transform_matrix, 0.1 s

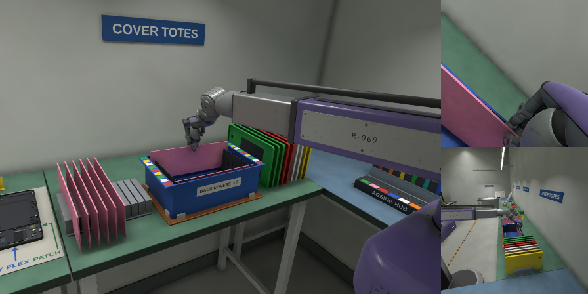R 802 92 135, 8 -12 -99, 100 -3 8, 0, tips 14 41 121, 23 53 121, 6 54 122, -8 28 64, -17 31 57. Base. Camera -21 591 539, 74 -55 -38, -57 -82 9
matrix: 0.038 0.996 0.076 0.802 0.993 -0.029 -0.118 0.092 -0.115 0.080 -0.990 0.135; gripper: 0.000; thumb: 0.014 0.041 0.121; index: 0.023 0.053 0.121; middle: 0.006 0.054 0.122; ring: -0.008 0.028 0.064; little: -0.017 0.031 0.057
base: 0.000 0.000 0.000

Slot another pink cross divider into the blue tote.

matrix: 0.049 0.984 0.171 0.801 0.992 -0.028 -0.121 0.093 -0.114 0.176 -0.978 0.112; thumb: 0.016 0.055 0.115; index: 0.022 0.047 0.118; middle: 0.005 0.047 0.118; ring: -0.008 0.028 0.063
